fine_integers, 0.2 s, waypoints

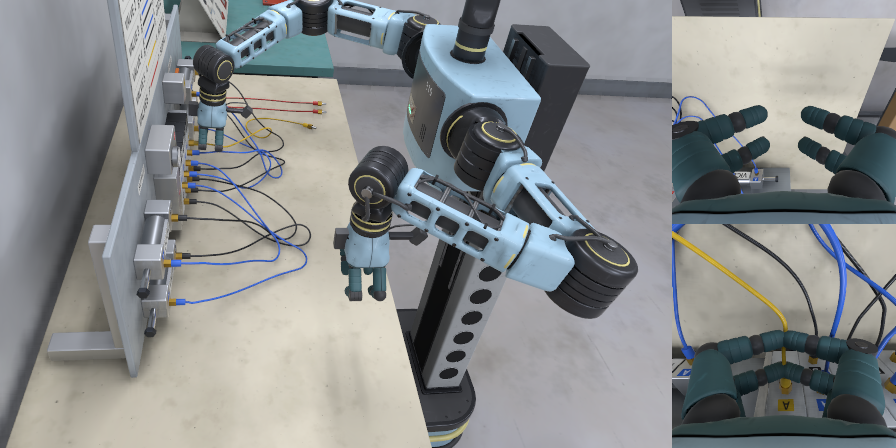R 552 -186 82, 7 0 -100, 1 100 0, 0, tips 19 -5 108, 19 5 107, -19 4 108, -19 -5 108. L 293 374 192, 0 0 -100, 1 100 0, 28, tips 19 22 109, 19 -22 109, -19 -22 109, -19 22 109. Base. Camera 475 963 842, -17 -74 -65, -99 13 11
55216,-18603,8204,140,30756,-13,0,1859,-497,10822,1857,540,10711,-1857,440,10752,-1857,-507,10768,29332,37351,19155,-186,-31409,-7,2820,1857,2222,10872,1857,-2218,10923,-1857,-2212,10896,-1857,2244,10926,0,0,0

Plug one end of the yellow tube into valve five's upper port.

54617,-18593,8085,167,30860,-6,45,1857,907,9467,1857,-1379,8761,-1857,-1444,8788,-1857,1393,8766,29622,37345,19087,-184,-31391,-14,2814,1857,2194,10897,1857,-2249,10892,-1857,-2204,10903,-1857,2232,10925,27,0,2
